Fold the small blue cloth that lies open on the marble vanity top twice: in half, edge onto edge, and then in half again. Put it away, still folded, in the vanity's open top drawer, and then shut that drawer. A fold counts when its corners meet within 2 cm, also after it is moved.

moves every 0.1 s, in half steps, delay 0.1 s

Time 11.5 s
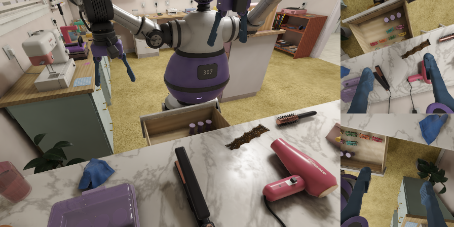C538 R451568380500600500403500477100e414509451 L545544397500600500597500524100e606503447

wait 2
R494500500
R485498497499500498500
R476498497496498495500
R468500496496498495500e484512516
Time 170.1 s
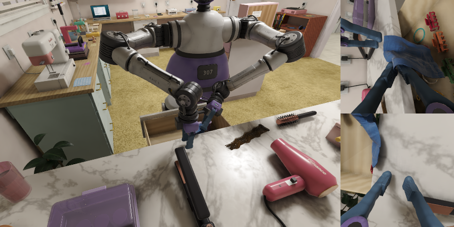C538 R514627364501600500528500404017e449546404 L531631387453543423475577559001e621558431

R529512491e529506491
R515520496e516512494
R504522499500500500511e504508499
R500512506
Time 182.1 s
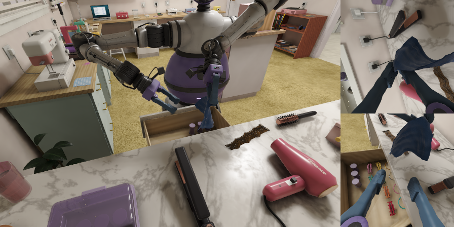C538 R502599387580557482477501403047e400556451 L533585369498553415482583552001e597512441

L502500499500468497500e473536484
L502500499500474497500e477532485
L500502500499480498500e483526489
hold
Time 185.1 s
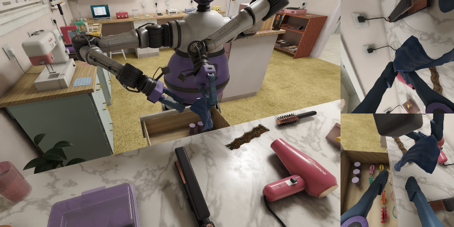C538 R509596385583556498501495400037e405556440 L533585369517553417473584548001e591520438

R526504497497492500495
R523512499
R524516501500500500500
R524516501
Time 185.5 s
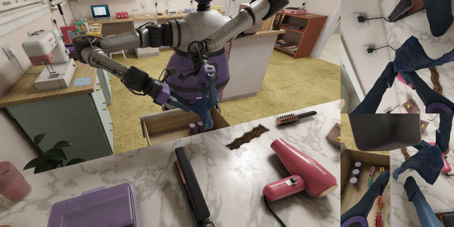C538 R515597384583555504509493401032e409556434 L533585369517553417473584548001e591519438

R521514500
R511508501
R504504502500500500497
hold
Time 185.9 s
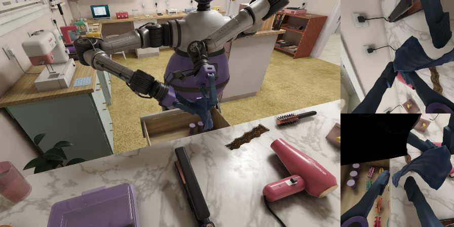C538 R519600384583555504509493401032e411556431 L533585369517553417473584548001e591519438

R500500500500500500483
hold
hold
hold
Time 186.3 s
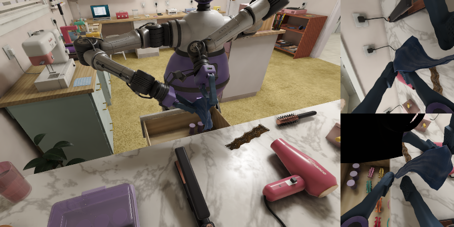C538 R519600384583555504509493401015e411557431 L533585369517553417473584548001e591519438

R500500500500500500485
hold
hold
hold
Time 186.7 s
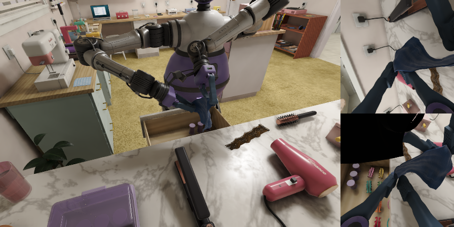C538 R519600384583555504509493401002e411557431 L533585369517553417473584548001e591519438

hold
hold
hold
hold
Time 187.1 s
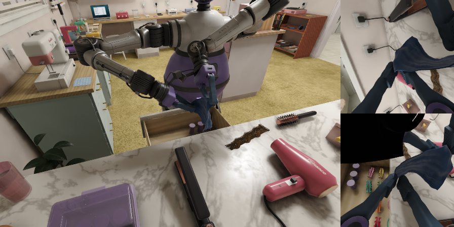C538 R519600384583555504509493401002e411557431 L533585369517553417473584548001e591519438

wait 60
R490494498
R483490496
R481488496
R480488498500500500510
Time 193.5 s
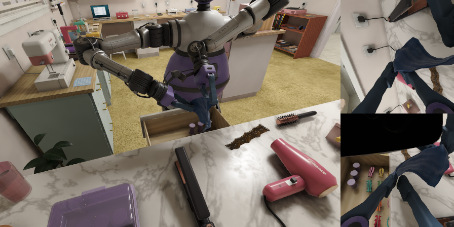C538 R518599384583555504509493401002e410556432 L533585369517553417473584548001e591519438

R479488500500500500505
R479486502500500500507
R480486504
R480486507500500500508
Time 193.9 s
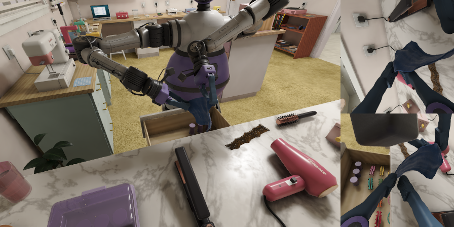C538 R513596384583555504509493401004e408556435 L533585369517553417473584548001e591519438

R481486505
R481486505500500500538
hold
hold
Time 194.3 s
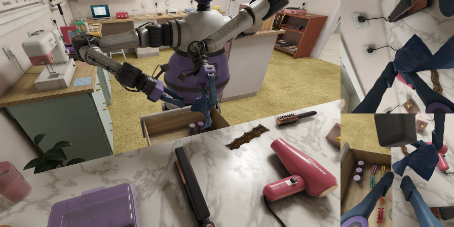C538 R509593385583555504509493401026e406555439 L533585369517553417473584548001e591519438

R500500500
hold
hold
hold
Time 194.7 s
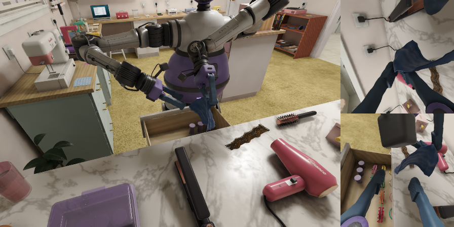C538 R508593385583555504509493401050e405555439 L533585369517553417473584548001e591519438

hold
hold
hold
hold
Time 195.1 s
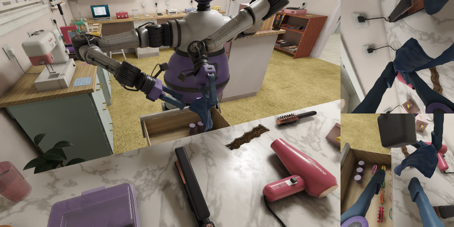C538 R508593385583555504509493401050e405555439 L533585369517553417473584548001e591519438

hold
hold
hold
hold
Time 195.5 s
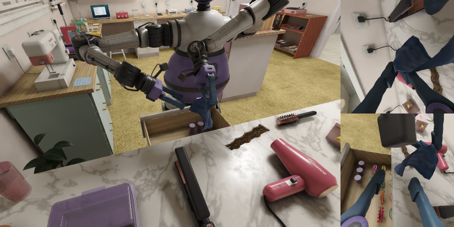C538 R508593385583555504509493401050e405555439 L533585369517553417473584548001e591519438

hold
hold
hold
hold
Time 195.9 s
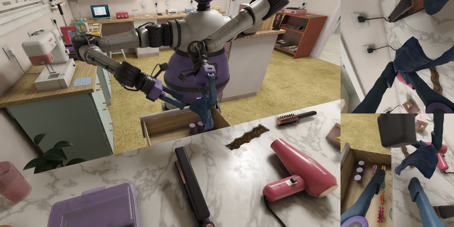C538 R508593385583555504509493401050e405555439 L533585369517553417473584548001e591519438

hold
hold
hold
hold
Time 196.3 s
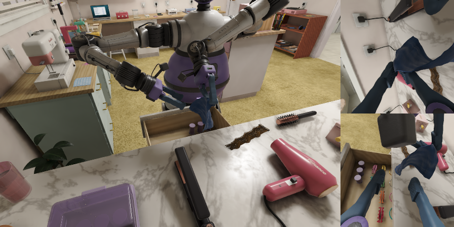C538 R508593385583555504509493401050e405555439 L533585369517553417473584548001e591519438

hold
hold
hold
hold
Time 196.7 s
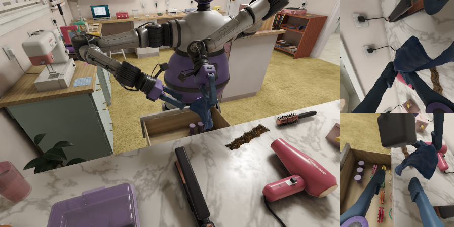C538 R508593385583555504509493401050e405555439 L533585369517553417473584548001e591519438

hold
hold
hold
hold
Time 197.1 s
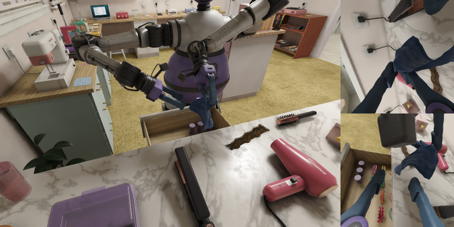C538 R508593385583555504509493401050e405555439 L533585369517553417473584548001e591519438

hold
hold
hold
hold
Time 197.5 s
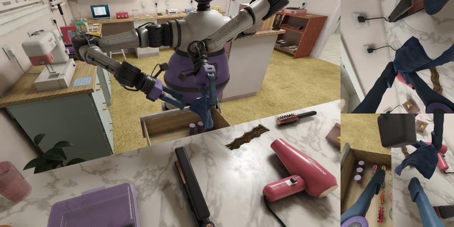C538 R508593385583555504509493401050e405555439 L533585369517553417473584548001e591519438

hold
hold
hold
hold
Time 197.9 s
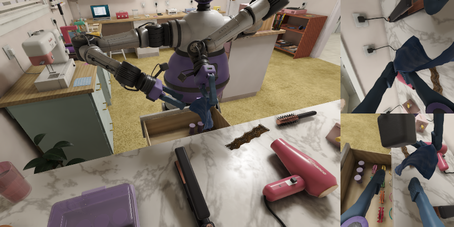C538 R508593385583555504509493401050e405555439 L533585369517553417473584548001e591519438

hold
hold
hold
hold
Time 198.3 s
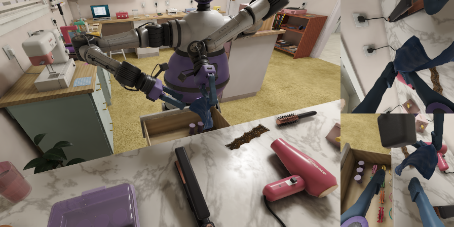C538 R508593385583555504509493401050e405555439 L533585369517553417473584548001e591519438

hold
hold
hold
hold
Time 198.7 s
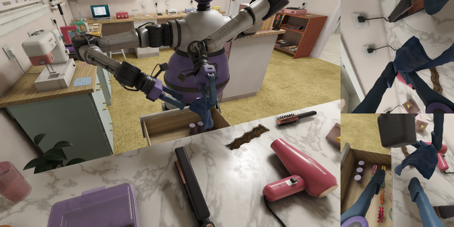C538 R508593385583555504509493401050e405555439 L533585369517553417473584548001e591519438

hold
hold
hold
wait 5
R512508495500492500500
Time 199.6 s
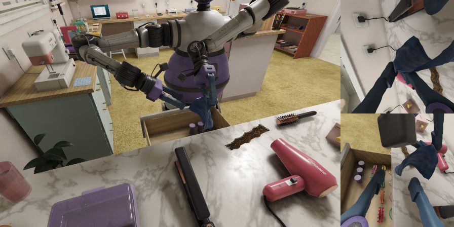C538 R508593385583555504509493401050e405555439 L533585369517553417473584548001e591519438

R525518492500486500500
R531522490500486500500e526498460 Le501500502
R529520494500488500500
R524516498
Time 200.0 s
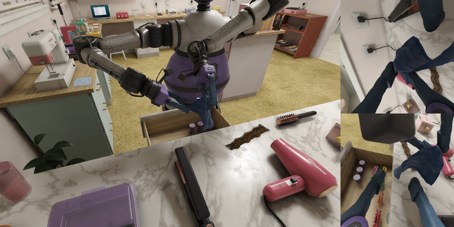C538 R513596383583555511518493402050e409556433 L533585368517553417473583548001e591519438

R523516502
R521516503
R520512502
R511508501
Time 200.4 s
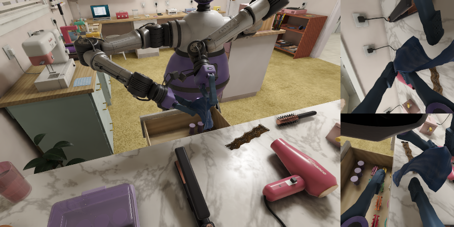C538 R518600384582555513520493402050e413556429 L533585369517553417473584548001e591519438

hold
hold
hold
R500502500500500500480
R500502500500500500462
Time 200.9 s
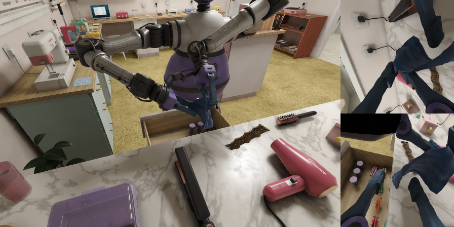C538 R519600384582555513519493402050e413557428 L533585369517553417473584548001e591519438

R500502500
hold
hold
R500500500500500500488
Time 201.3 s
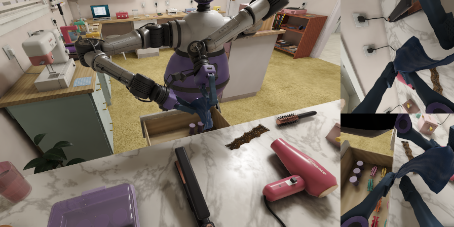C538 R519601384582555512519493402012e413557428 L533585369517553417473584548001e591519438

hold
hold
hold
hold
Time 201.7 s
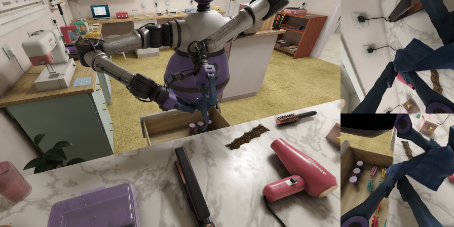C538 R519601384582555512519493402002e413557428 L533585369517553417473584548001e591519438

hold
hold
hold
hold
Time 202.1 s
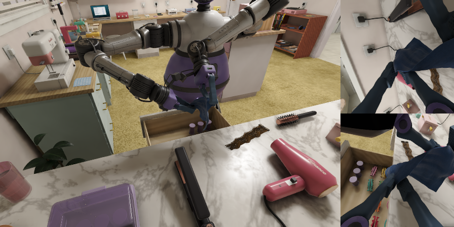C538 R519601384582555512519493402002e413557428 L533585369517553417473584548001e591519438

hold
hold
hold
hold
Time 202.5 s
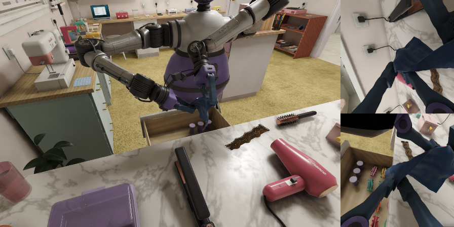C538 R519601384582555512519493402002e413557428 L533585369517553417473584548001e591519438

hold
hold
hold
hold
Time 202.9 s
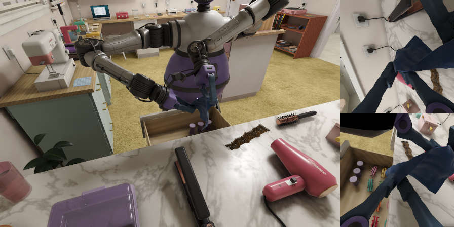C538 R519601384582555513519493402002e413557428 L533585369517553417473584548001e591519438

hold
hold
hold
hold
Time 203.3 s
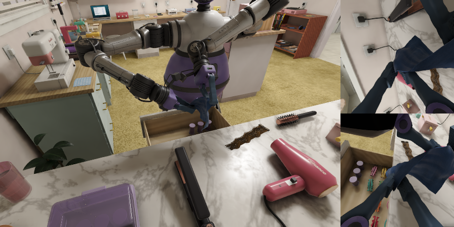C538 R519601384582555512519493402002e413557428 L533585369517553417473584548001e591519438

hold
hold
hold
hold
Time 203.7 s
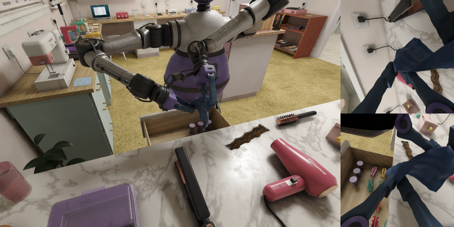C538 R519601384582555513519493402002e413557428 L533585369517553417473584548001e591519438

hold
hold
hold
hold
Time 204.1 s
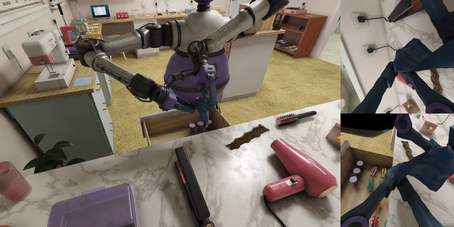C538 R519601384582555513519493402002e413557428 L533585369517553417473584548001e591519438

hold
hold
hold
hold
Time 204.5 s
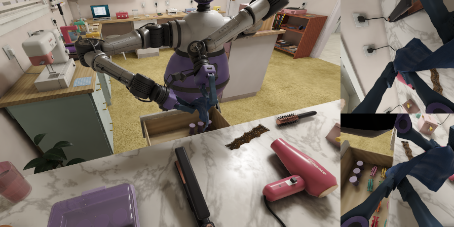C538 R519601384582555512519493402002e413557428 L533585369517553417473584548001e591519438

hold
hold
hold
hold
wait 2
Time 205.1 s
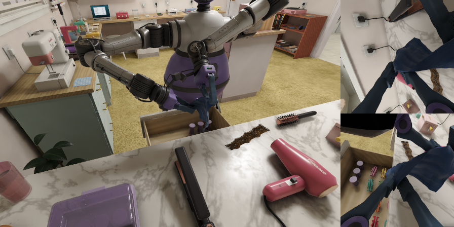C538 R519601384582555512519493402002e413557428 L533585369517553417473584548001e591519438

hold
hold
hold
hold
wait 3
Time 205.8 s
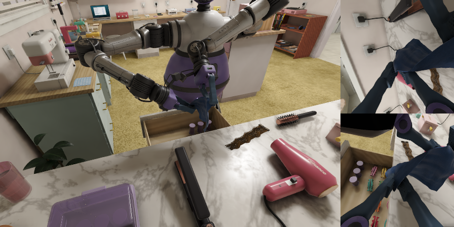C538 R519601384582555512519493402002e413557428 L533585369517553417473584548001e591519438

hold
hold
hold
hold
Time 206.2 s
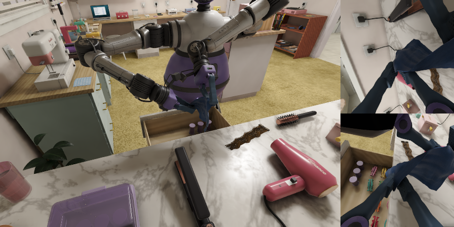C538 R519601384582555512519493402002e413557428 L533585369517553417473584548001e591519438

hold
hold
hold
hold
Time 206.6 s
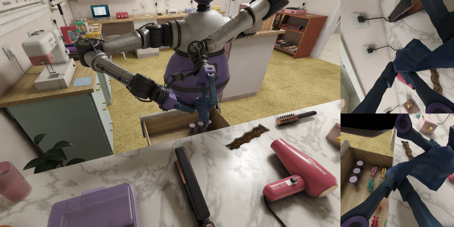C538 R519601384582555512519493402002e413557428 L533585369517553417473584548001e591519438

hold
hold
hold
hold
hold
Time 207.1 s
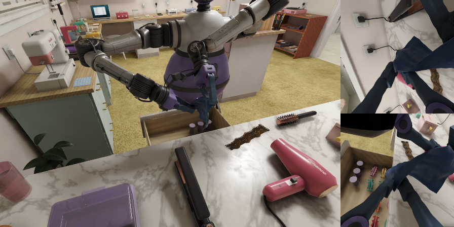C538 R519601384582555512519493402002e413557428 L533585369517553417473584548001e591519438

hold
hold
hold
hold
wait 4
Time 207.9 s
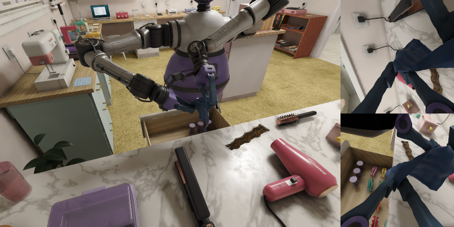C538 R519601384582555512519493402002e413557428 L533585369517553417473584548001e591519438

hold
hold
hold
hold
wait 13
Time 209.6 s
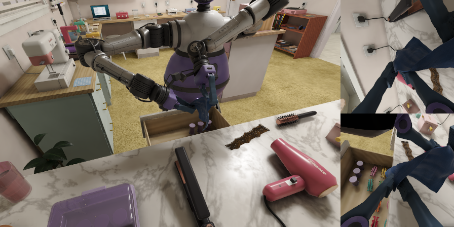C538 R519601384582555512519493402002e413557428 L533585369517553417473584548001e591519438

hold
hold
hold
hold
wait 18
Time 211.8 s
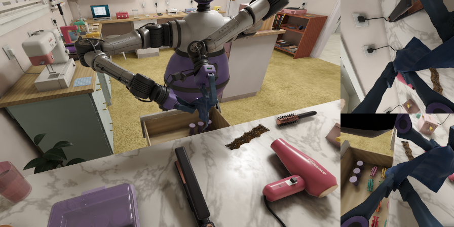C538 R519601384582555512519493402002e413557428 L533585369517553417473584548001e591519438

hold
hold
hold
hold
